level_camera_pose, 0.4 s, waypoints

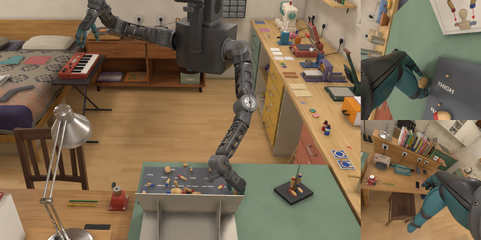R -482 576 1739, 0 100 0, -52 0 -85, 96, tips 15 -12 123, 21 106 124, 4 106 125, -13 107 122. L 269 1164 1225, 9 89 44, -83 -18 52, 24, tips 15 -20 124, 15 -74 126, 6 -44 74, -10 -40 66. Base. Camera 1186, 0 52 85, 100 0 0
R380644685500600500448500415096t500500500i500500500m500500500r500500500 L567791556509589544417482552024t500500500i500500500m500500500r500500500 B500500500

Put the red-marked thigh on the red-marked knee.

L567792556509589544417482552024i500499500m500500499
